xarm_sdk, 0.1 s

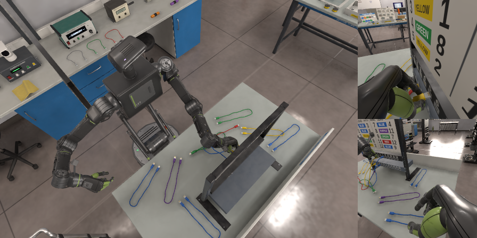R 331 -425 287, -12 63 -77, 98 18 -1, 14, tips 15 26 124, 15 68 125, 7 43 74, -10 41 66, -22 39 59. L 683 184 198, 56 5 -83, 0 -100 -6, 3, tips 15 -33 124, 16 -57 126, 6 -45 62, -10 -43 56, -22 -42 51. Base. Camera 809 -284 1322, -40 29 -87, 67 74 -6
right.set_servo_cartesian([331.0, -425.2, 286.7, -179.3, -39.9, 99.7])
right.set_gripper_position(124)
right.move_thumb(15.0, 26.4, 124.4)
right.move_index(15.0, 67.6, 125.1)
right.move_middle(6.5, 43.2, 74.4)
right.move_ring(-9.7, 40.5, 65.8)
right.move_little(-21.5, 39.0, 59.5)
left.set_servo_cartesian([682.6, 184.2, 198.1, -175.8, -33.9, -2.5])
left.set_gripper_position(26)
left.move_thumb(14.9, -33.5, 123.9)
left.move_index(15.8, -57.4, 125.6)
left.move_middle(6.5, -45.4, 62.3)
left.move_ring(-10.0, -43.2, 55.8)
left.move_little(-21.8, -41.6, 50.7)
base.move(0.0, 0.0, 0.0)

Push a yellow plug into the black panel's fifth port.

right.set_servo_cartesian([331.8, -425.2, 286.7, -179.3, -39.9, 99.7])
right.set_gripper_position(120)
right.move_thumb(14.6, 26.4, 124.2)
right.move_index(14.7, 67.8, 125.1)
right.move_middle(6.5, 43.2, 74.5)
right.move_ring(-9.7, 40.6, 65.9)
right.move_little(-21.4, 39.1, 59.5)
left.set_servo_cartesian([684.9, 184.8, 198.4, -175.8, -34.1, -2.6])
left.set_gripper_position(0)
left.move_thumb(17.7, -44.7, 120.7)
left.move_index(17.8, -44.8, 121.1)
left.move_middle(6.4, -45.4, 62.2)
left.move_ring(-10.1, -43.4, 55.6)
left.move_little(-21.1, -40.8, 51.4)
base.move(0.1, 0.1, 0.0)
